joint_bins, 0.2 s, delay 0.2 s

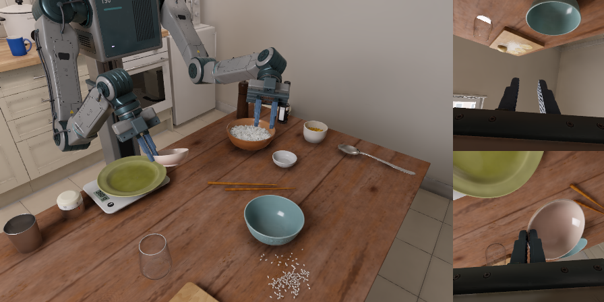R joints 24 17 112 23 -106 26, 613 -308 158, 46 9 -88, 24 95 22, 4. L joints 54 -18 57 35 -69 -44, 832 -108 260, 44 -76 -47, 84 54 -8, 29. Torso joints 757. Camera 1205 -719 631, -53 65 -55, 77 64 2

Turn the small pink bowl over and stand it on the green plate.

112 152 128 167 135 142 1 128 129 129 129 127 128 66 128
